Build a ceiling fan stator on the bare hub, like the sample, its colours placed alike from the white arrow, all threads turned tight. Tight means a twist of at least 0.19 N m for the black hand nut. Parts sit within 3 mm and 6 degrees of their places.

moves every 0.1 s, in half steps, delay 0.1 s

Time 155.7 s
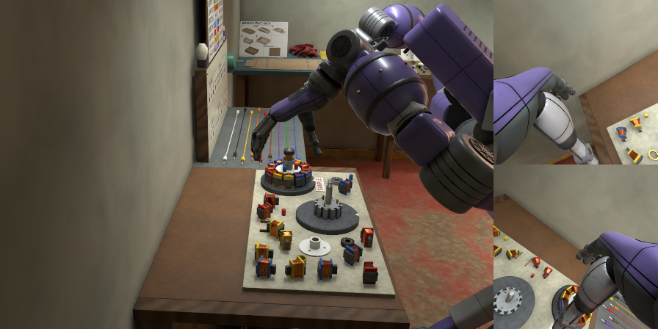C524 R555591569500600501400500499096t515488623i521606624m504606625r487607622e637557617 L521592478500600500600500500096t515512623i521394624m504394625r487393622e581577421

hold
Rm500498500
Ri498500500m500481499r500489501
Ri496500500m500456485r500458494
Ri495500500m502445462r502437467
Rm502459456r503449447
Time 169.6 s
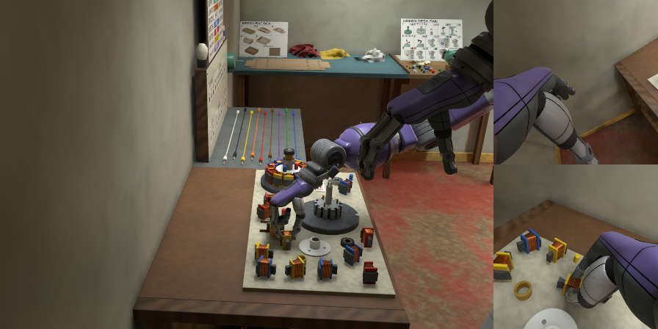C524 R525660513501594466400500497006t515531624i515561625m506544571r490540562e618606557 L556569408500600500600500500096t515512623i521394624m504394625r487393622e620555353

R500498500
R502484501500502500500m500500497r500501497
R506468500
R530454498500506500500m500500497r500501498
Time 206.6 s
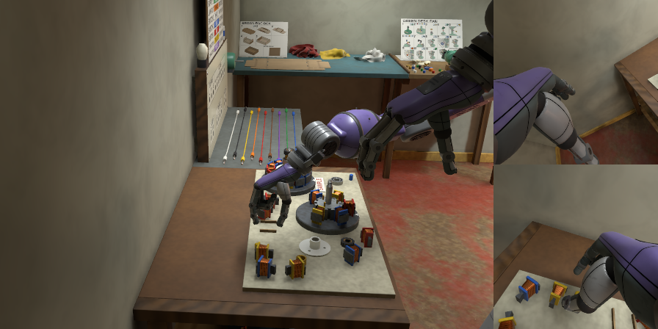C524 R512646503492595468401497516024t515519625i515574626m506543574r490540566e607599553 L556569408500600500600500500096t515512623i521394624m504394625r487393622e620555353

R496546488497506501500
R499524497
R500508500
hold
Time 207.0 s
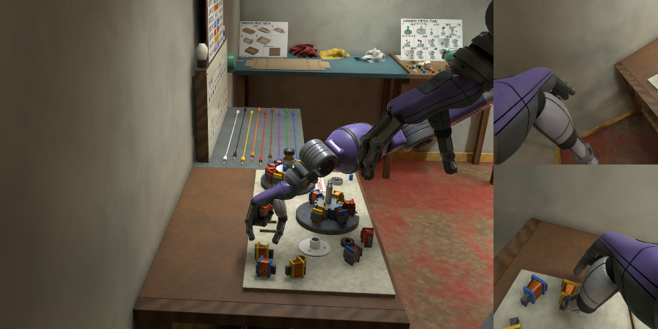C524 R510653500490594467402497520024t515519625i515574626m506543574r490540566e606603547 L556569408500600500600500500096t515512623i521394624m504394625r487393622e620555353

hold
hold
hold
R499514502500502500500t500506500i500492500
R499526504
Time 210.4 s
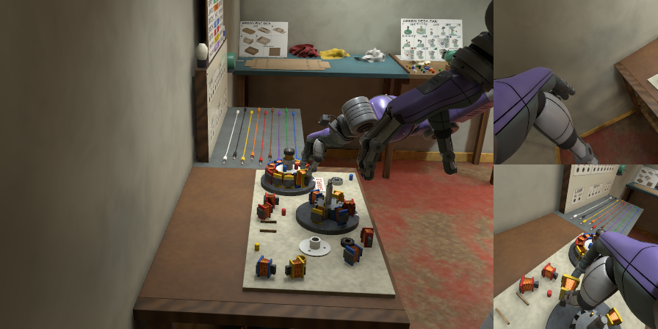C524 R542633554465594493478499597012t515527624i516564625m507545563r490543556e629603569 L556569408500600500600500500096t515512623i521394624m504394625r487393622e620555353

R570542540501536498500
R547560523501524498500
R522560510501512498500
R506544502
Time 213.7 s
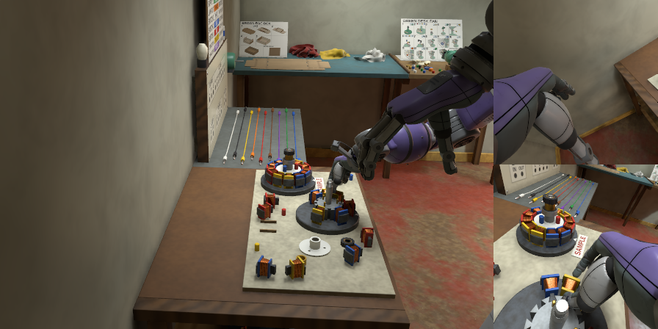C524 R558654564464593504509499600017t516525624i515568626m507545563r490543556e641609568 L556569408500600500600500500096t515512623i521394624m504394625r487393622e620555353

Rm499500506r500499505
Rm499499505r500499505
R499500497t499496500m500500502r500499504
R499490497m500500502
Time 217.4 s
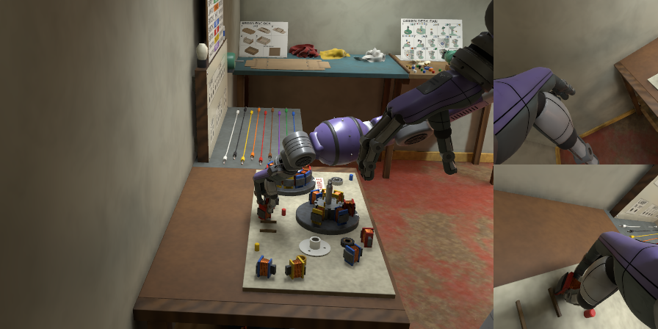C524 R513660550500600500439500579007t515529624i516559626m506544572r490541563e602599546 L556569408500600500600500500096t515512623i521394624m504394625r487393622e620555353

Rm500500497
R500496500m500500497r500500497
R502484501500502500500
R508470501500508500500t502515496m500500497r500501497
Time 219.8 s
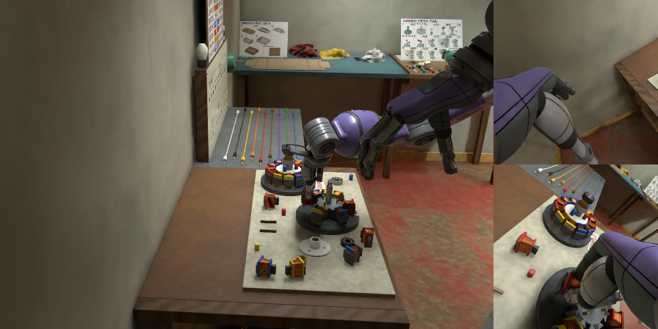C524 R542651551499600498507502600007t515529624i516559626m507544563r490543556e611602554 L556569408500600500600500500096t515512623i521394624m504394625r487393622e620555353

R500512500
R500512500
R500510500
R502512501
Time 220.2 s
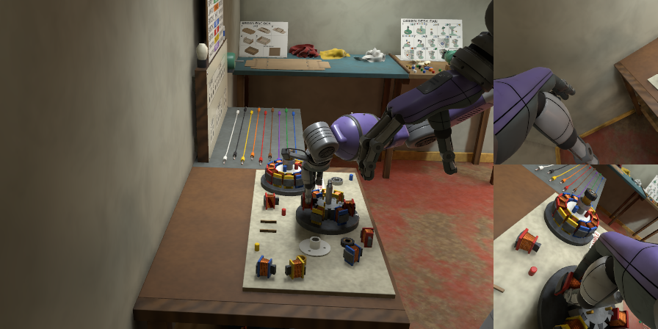C524 R542653551500600498507502600007t515529624i516559626m507544563r490543556e611603554 L556569408500600500600500500096t515512623i521394624m504394625r487393622e620555353

R500512500
R501510498
R501508498
R500506500
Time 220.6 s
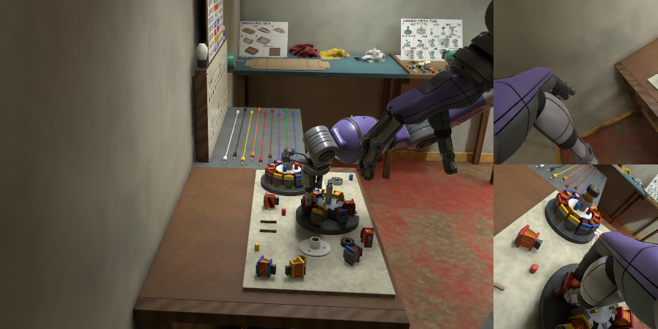C524 R542655551500600498507502600007t515529624i516559626m507544563r490543556e611604553 L556569408500600500600500500096t515512623i521394624m504394625r487393622e620555353

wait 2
R500500500t501511497i502489496m500501499
R500502500t500504499i500496499m500500499
Rt500499500i500501500m500499500
R500496500t500499500i500501500m500499501
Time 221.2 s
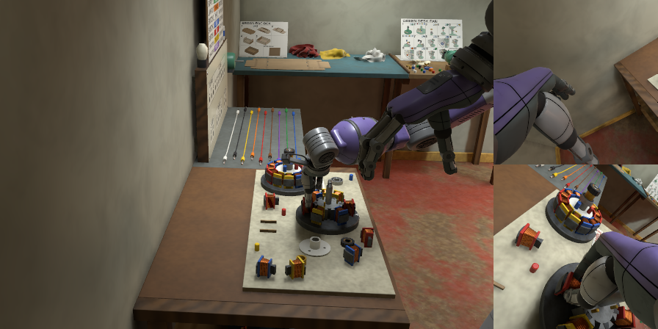C524 R542656551500600498507502600008t515529624i516560626m507545563r490543556e611604553 L556569408500600500600500500096t515512623i521394624m504394625r487393622e620555353

R500482500t500498500i500502500
R499466497502498501500t500498500i500502500
R493448485501490503500t500494500i499507500m500500502r500499502
R485440465501480504500t500490500i499513499m500498503r500499505
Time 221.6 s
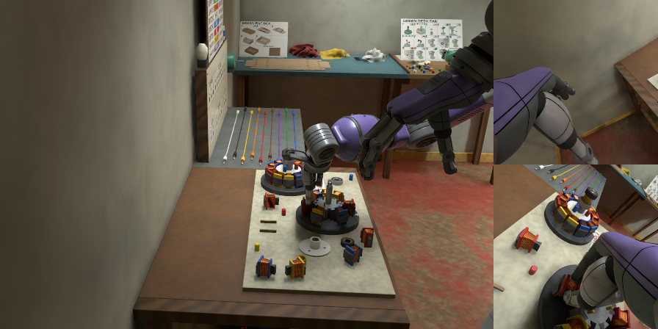C524 R542652551499600498507502600011t515527624i516562626m507544564r490543556e611603553 L556569408500600500600500500096t515512623i521394624m504394625r487393622e620555353

R473448435501466509500t500492500m500500507r500498506e484488496
R460464411500454513500t500497500m500501505r500498506e479490486
R455478401499448515500m500501506r500499505e481496481
R457486402497448514500r500500504e486500480
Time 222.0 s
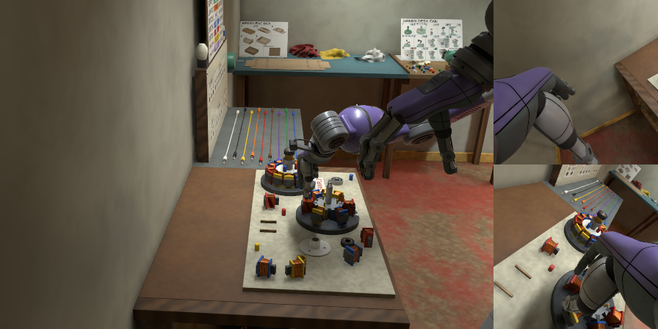C524 R537642540494600498487501599025t515518624i515574625m507543569r490541561e608601553 L556569408500600500600500500096t515512623i521394624m504394625r487393622e620555353

R458496404495446515500m500500503e492502482
R457500408494446517500e494502487
R459508409493446514500e494502487
R459516409491444514500
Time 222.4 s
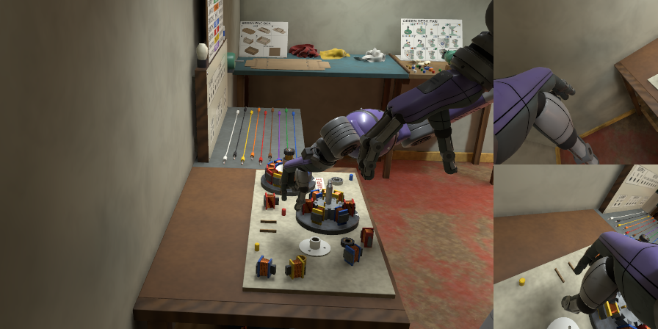C524 R526640516484598491445499584025t515519624i515575625m507544574r490540566e605601548 L556569408500600500600500500096t515512623i521394624m504394625r487393622e620555353

R454520405489444513500
R456530405488448510500
R462538418488458509500
R469546438491468507500
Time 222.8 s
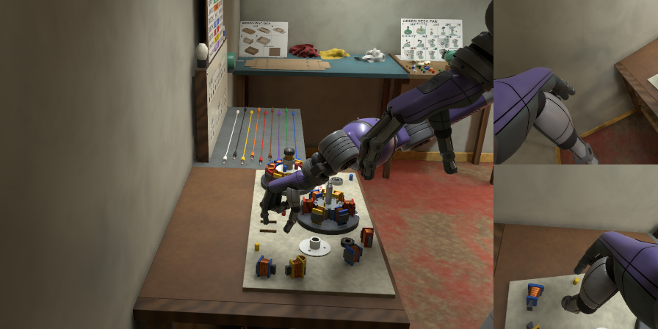C524 R517644495483596478416498555025t515519624i515575625m507544574r490540566e603602543 L556569408500600500600500500096t515512623i521394624m504394625r487393622e620555353

R481544463494478506500
R491538484496488505500e500502494
R497522497497494501500
R499508502
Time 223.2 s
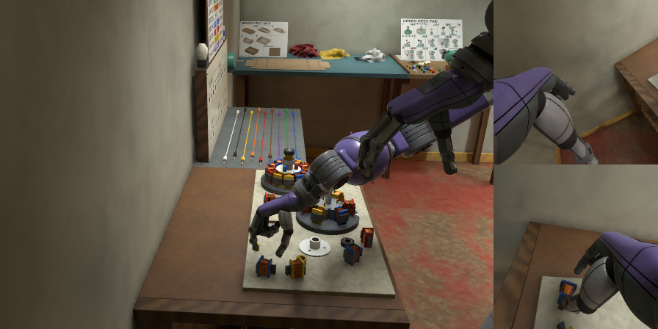C524 R512653485484594471408496539025t515519624i515575625m507544574r490540566e602603538 L556569408500600500600500500096t515512623i521394624m504394625r487393622e620555353

hold
hold
R499514502500502500500t500503500i500498500
R497526501t500505500i500496500
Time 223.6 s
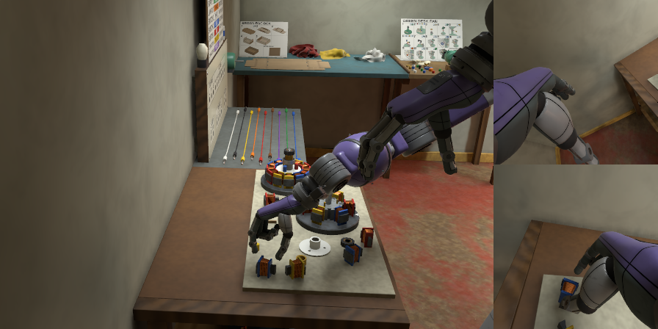C524 R512654485484594470408497538025t515519624i515575625m507544574r490540566e602603538 L556569408500600500600500500096t515512623i521394624m504394625r487393622e620555353

R498522499i500496500
Rt500504500i500496500
R499502502t500504500i500496500
Rt500504500i500496500
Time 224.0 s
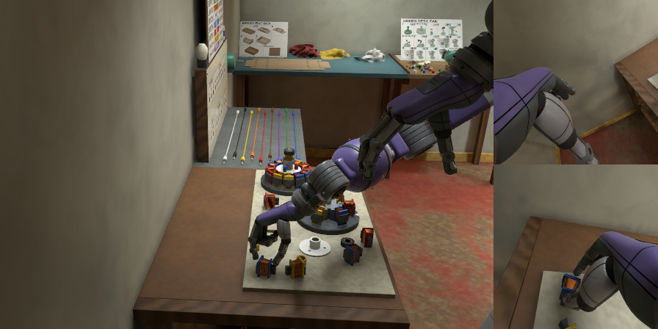C524 R512658486484594470408497539018t515524624i515571625m507544574r490540566e602604536 L556569408500600500600500500096t515512623i521394624m504394625r487393622e620555353

Rt500499500i500496500
Ri500496500
Ri500498500
Rt500507499i501496499
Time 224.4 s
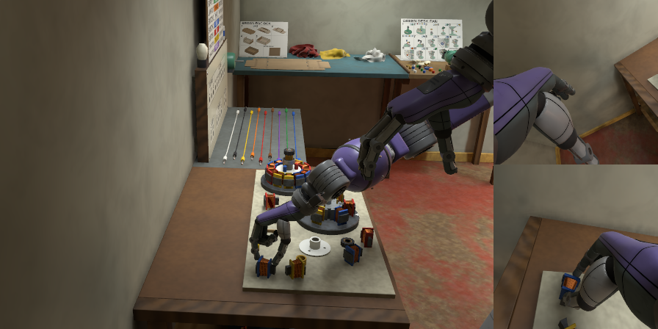C524 R512658486484594470408497539016t515524625i515567625m507544574r490540566e602604536 L556569408500600500600500500096t515512623i521394624m504394625r487393622e620555353

Rt501512498i502492498m500500497r500500497
Rt500513498i501491498
Rt500509498i500495498m500500497r500500497
R500502500t500509498i500494498m500500497r500500497
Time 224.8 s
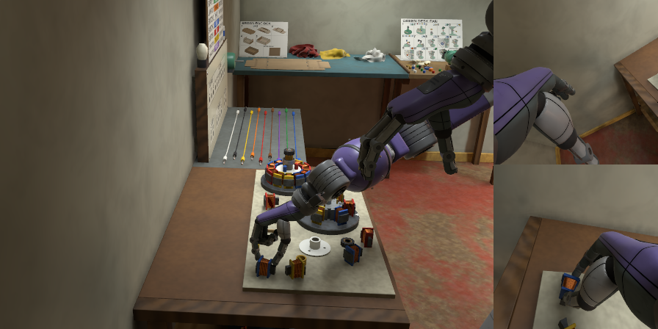C524 R512658486484594470408497539013t515526624i516565625m507544572r490540563e602604536 L556569408500600500600500500096t515512623i521394624m504394625r487393622e620555353

Ri501492498m500500497
Rt501509498i502491498m500500497r500500497
Rt501510498i502489498m500500497r500501498
Rt501512497i502489497m500500497r500501498
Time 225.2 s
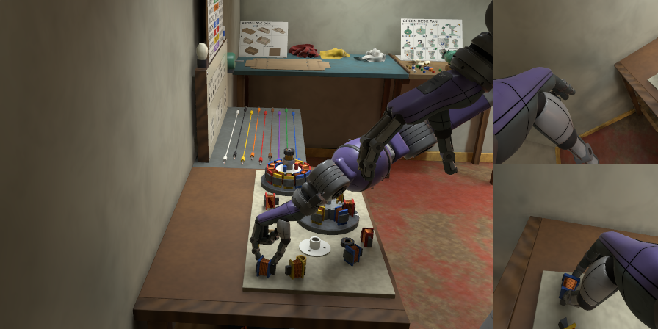C524 R512658486484594470408497539012t515527624i515565625m507544568r490540560e602604536 L556569408500600500600500500096t515512623i521394624m504394625r487393622e620555353

Rt500513497i501487497r500501498
Rt501515496i502486496m500501498r500501498
hold
R500498500
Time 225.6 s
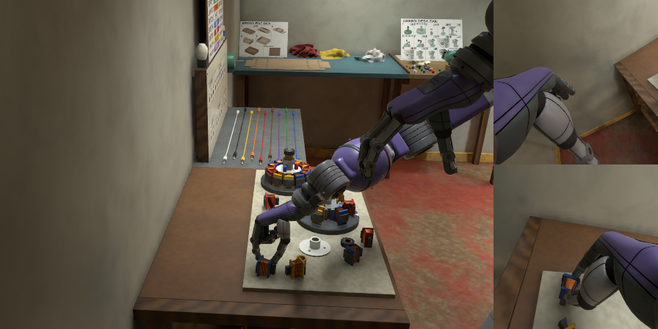C524 R512658486484594470408497539012t515528624i516565625m507545565r490542557e602604536 L556569408500600500600500500096t515512623i521394624m504394625r487393622e620555353

R500484500500496500500m500500498r500501499
R501466503500488500500
R510448514498472499500
R521440525498454499500
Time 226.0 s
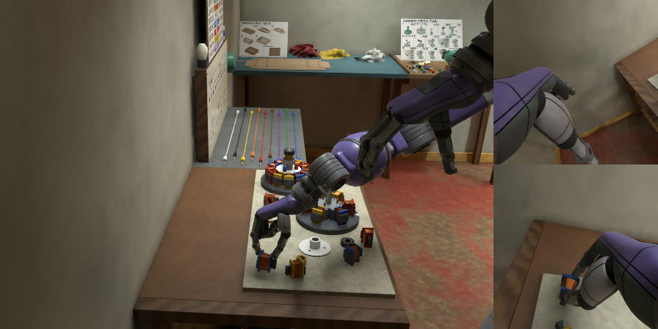C524 R512653486486594469405497533012t515528624i516565625m507545563r490543556e602602539 L556569408500600500600500500096t515512623i521394624m504394625r487393622e620555353

R529442536498442499500
R536450541498438499500
R538462541498440499500
R537470539501440498500
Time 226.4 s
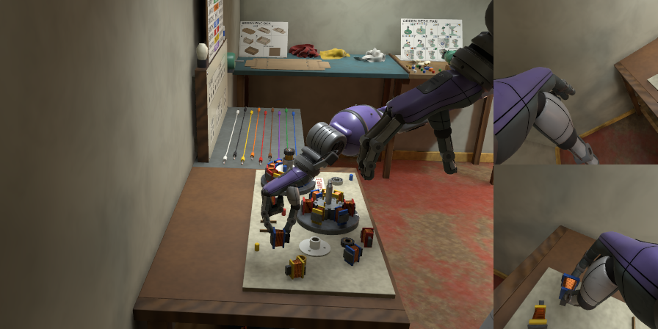C524 R519642494500594466400497491012t515528624i516565625m507545562r490543556e604594556 L556569408500600500600500500096t515512623i521394624m504394625r487393622e620555353

R535474538501440498500
R534476540499438497500
R535478538498438499500
R536480536498438499500
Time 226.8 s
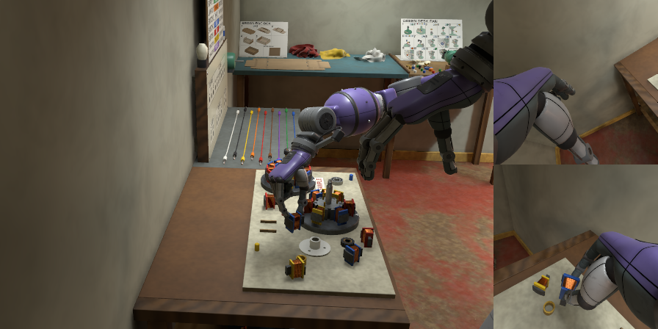C524 R528637502516594471414498449012t515528624i516565625m507545562r490543556e606587565 L556569408500600500600500500096t515512623i521394624m504394625r487393622e620555353

R534484536499440497500
R535486534501438498500
R535488534501438498500
R535490534501440498500
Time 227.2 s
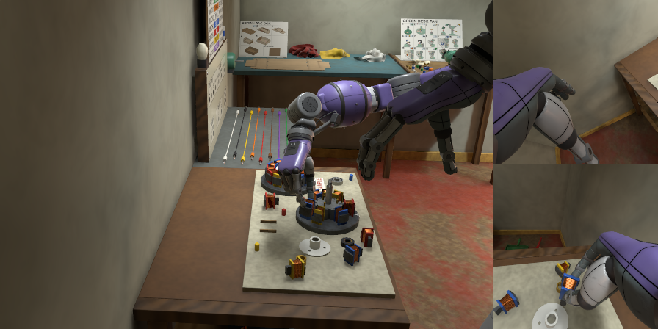C524 R536634511527594481445499416012t515528624i516565625m507545562r490543556e604585564 L556569408500600500600500500096t515512623i521394624m504394625r487393622e620555353

R536492534500440500500e476482483
R538494535500440500500e478480484
R538494535501440498500e479484482
R538498535503440499500e481488482
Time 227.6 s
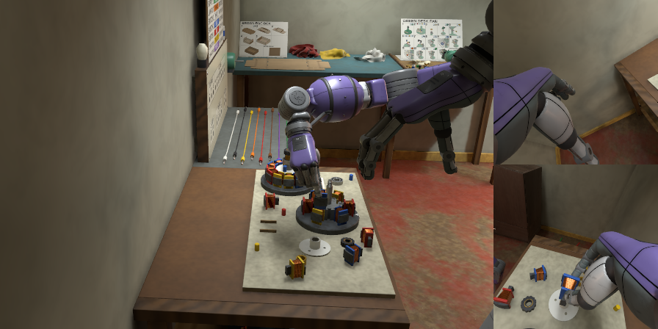C524 R544632519532594494486499401012t515528624i516565625m507545562r490543556e600581561 L556569408500600500600500500096t515512623i521394624m504394625r487393622e620555353

R541500538503438499500e485490488
R544500537503438499500e490492492
R545506540503438499500e496494499
R545508542503440499500e502494505
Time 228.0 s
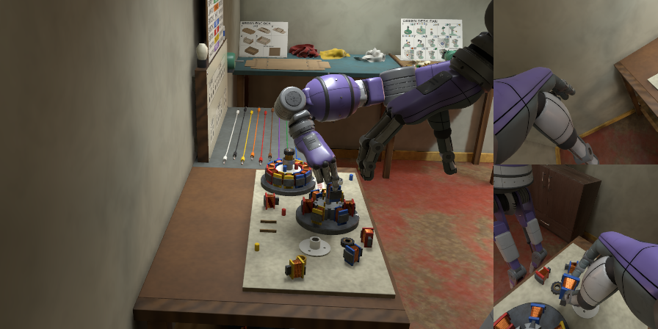C524 R553632528531595511532500405012t515528624i516565625m507545562r490543556e597579559 L556569408500600500600500500096t515512623i521394624m504394625r487393622e620555353

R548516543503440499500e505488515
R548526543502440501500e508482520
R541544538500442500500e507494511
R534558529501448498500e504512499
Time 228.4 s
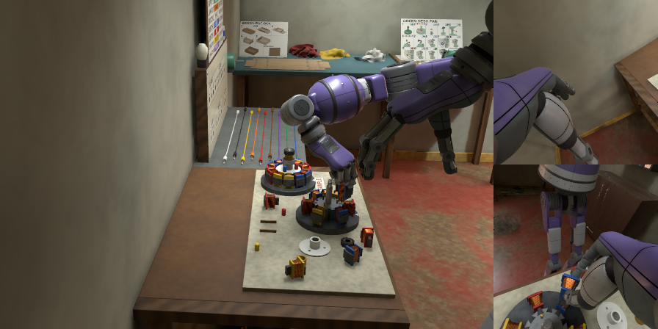C524 R563637537522595524570502428012t515528624i516565625m507545562r490543556e599577563 L556569408500600500600500500096t515512623i521394624m504394625r487393622e620555353

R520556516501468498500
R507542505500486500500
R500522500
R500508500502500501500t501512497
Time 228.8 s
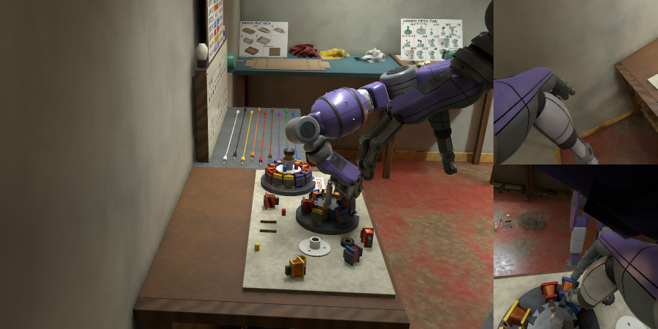C524 R566647540517594528583501444000t516536622i517556623m507545562r490543556e599580562 L556569408500600500600500500096t515512623i521394624m504394625r487393622e620555353

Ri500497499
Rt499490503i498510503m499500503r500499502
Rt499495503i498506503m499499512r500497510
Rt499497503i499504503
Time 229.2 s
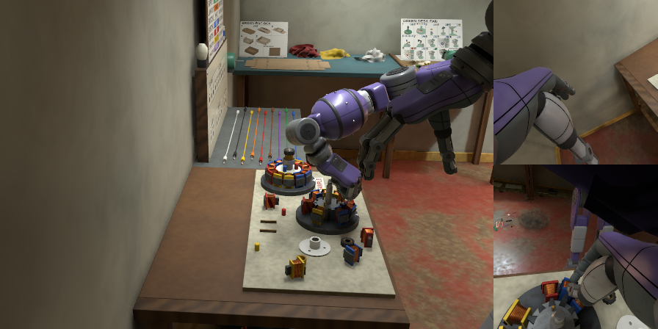C524 R566648541517594529583502444000t515537623i516557624m506544564r490542557e599580561 L556569408500600500600500500096t515512623i521394624m504394625r487393622e620555353

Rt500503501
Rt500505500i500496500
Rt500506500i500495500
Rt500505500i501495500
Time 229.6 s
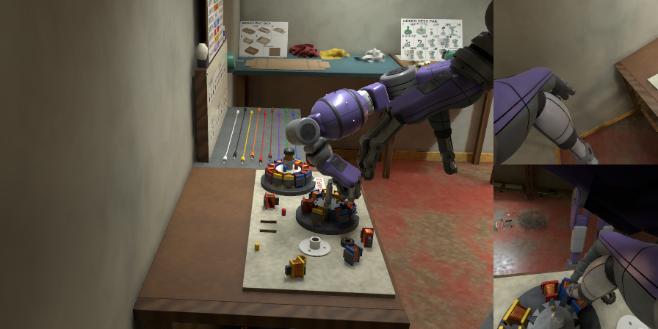C524 R566648541517594529583502444000t515538624i516557625m506544574r490540566e599580561 L556569408500600500600500500096t515512623i521394624m504394625r487393622e620555353

R503500499504500506500t500492500i499506500
R508502496514500516500t500485500i499514500
R512502491522500523500t500480500i499517500
R512502491521500525500i499514500
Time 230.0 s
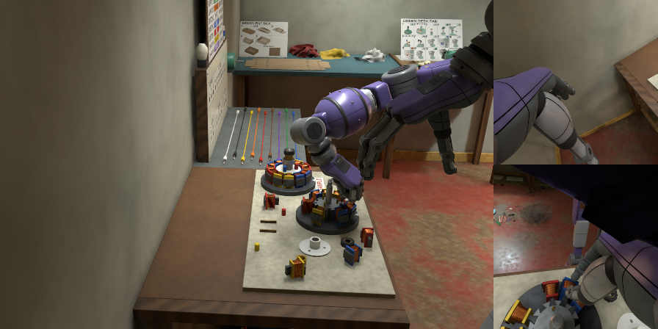C524 R567648540510593535582512445008t515531625i515564626m506544574r490540566e601580564 L556569408500600500600500500096t515512623i521394624m504394625r487393622e620555353

R509500493516500521500
R506500496
hold
Rt500499500
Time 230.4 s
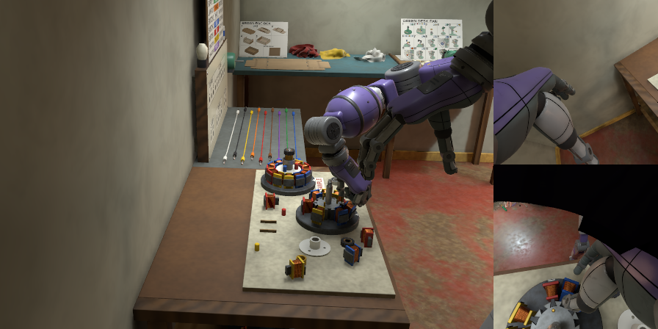C524 R568648539499590544580527447024t515520625i515574626m506544574r490540566e603579567 L556569408500600500600500500096t515512623i521394624m504394625r487393622e620555353

hold
R498506499t500507500i500494500
R498516499t500506500
R500520500502500501500t500506500i500494500
R500520500t500505500i500494500
